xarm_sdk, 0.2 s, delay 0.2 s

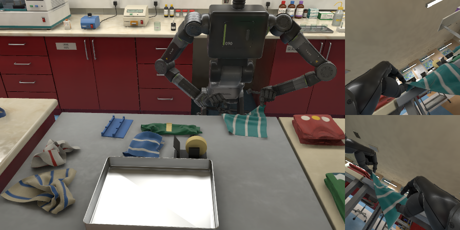R 246 -57 777, 86 42 -29, 26 12 96, 15, tips 15 26 124, 15 68 125, 6 44 74, -10 40 66, -21 39 59. L 289 120 826, 89 -29 -34, -33 10 -94, 0, tips 17 -40 124, 17 -54 124, 7 -45 63, -10 -43 56, -22 -42 51. Base. Camera 1579 -262 1520, -86 -4 -51, -5 100 0
right.set_servo_cartesian([246.2, -57.2, 777.3, 107.0, -0.2, 115.8])
right.set_gripper_position(131)
right.move_thumb(15.1, 26.0, 124.1)
right.move_index(15.3, 68.1, 125.0)
right.move_middle(6.3, 43.6, 74.2)
right.move_ring(-10.0, 40.2, 65.8)
right.move_little(-21.5, 39.2, 59.5)
left.set_servo_cartesian([288.7, 120.3, 826.4, -110.0, -0.1, -107.9])
left.set_gripper_position(0)
left.move_thumb(16.5, -39.8, 123.6)
left.move_index(16.8, -53.9, 124.5)
left.move_middle(6.6, -44.8, 62.8)
left.move_ring(-10.1, -42.9, 56.1)
left.move_little(-21.7, -41.7, 51.1)
base.move(0.0, 0.0, 0.0)

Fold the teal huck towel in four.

right.set_servo_cartesian([255.6, -2.5, 753.9, 105.7, -0.1, 125.0])
right.set_gripper_position(194)
right.move_thumb(15.0, 21.2, 124.1)
right.move_index(15.4, 72.0, 125.0)
right.move_middle(6.3, 43.5, 73.9)
right.move_little(-21.2, 39.3, 59.6)
left.set_servo_cartesian([288.8, 120.5, 826.4, -110.0, -0.1, -107.9])
left.move_thumb(16.6, -50.6, 119.7)
left.move_index(18.4, -43.9, 120.5)
left.move_middle(6.6, -44.8, 62.7)
left.move_ring(-10.5, -42.4, 55.5)
left.move_little(-21.3, -41.7, 51.1)
